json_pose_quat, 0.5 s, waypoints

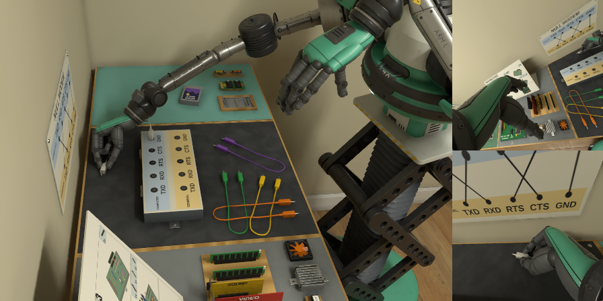R 750 -210 835, 30 60 -74, 89 -45 0, 0, tips 16 34 124, 17 55 126, 7 43 72, -10 40 64, -21 39 57. L 429 169 1215, 0 0 -100, -100 0 0, 96, tips 15 12 123, 21 -106 124, 4 -106 125, -13 -107 122, -28 -104 102. Base. Camera 842 733 1629, -33 -71 -63, -93 37 7
{"right": {"position": [0.750, -0.210, 0.835], "rotation": [0.190, -0.793, -0.489, -0.309], "gripper": 0.000, "thumb": [0.016, 0.034, 0.124], "index": [0.017, 0.055, 0.126], "middle": [0.007, 0.043, 0.072], "ring": [-0.010, 0.040, 0.064], "little": [-0.021, 0.039, 0.057]}, "left": {"position": [0.429, 0.169, 1.215], "rotation": [0.001, 0.707, -0.707, 0.001], "gripper": 0.096, "thumb": [0.015, 0.012, 0.123], "index": [0.021, -0.106, 0.124], "middle": [0.004, -0.106, 0.125], "ring": [-0.013, -0.107, 0.122], "little": [-0.028, -0.104, 0.102]}, "base": [0.000, 0.000, 0.000]}

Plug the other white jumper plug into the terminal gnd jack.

{"right": {"position": [0.720, -0.213, 0.892], "rotation": [0.128, -0.769, -0.564, -0.271], "thumb": [0.018, 0.053, 0.118], "index": [0.019, 0.037, 0.119], "middle": [0.007, 0.043, 0.066], "ring": [-0.010, 0.041, 0.058], "little": [-0.021, 0.040, 0.053]}}
